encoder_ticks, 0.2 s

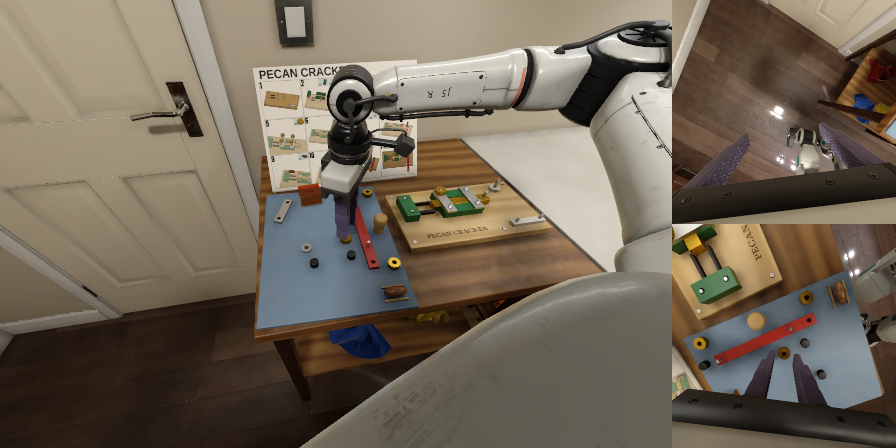R joints 107 50 -108 106 -81 83 16, 447 -239 56, 0 0 -100, -62 79 0, 33. L joints 146 73 -123 117 113 -102 62, 347 350 190, 0 0 -100, 33 -94 0, 128. Torso joints 318. Base. Head -29 46. Camera 140 -40 438, 61 -34 -72, -49 -87 0
3266,2620,823,3256,1130,2992,2226,33,3714,2878,652,3382,3337,884,2752,128,318,0,0,2048,1712,2570

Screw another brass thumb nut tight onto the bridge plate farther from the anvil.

3258,2620,820,3257,1123,2984,2227,33,3714,2878,652,3382,3337,884,2752,128,318,0,0,2048,1713,2570
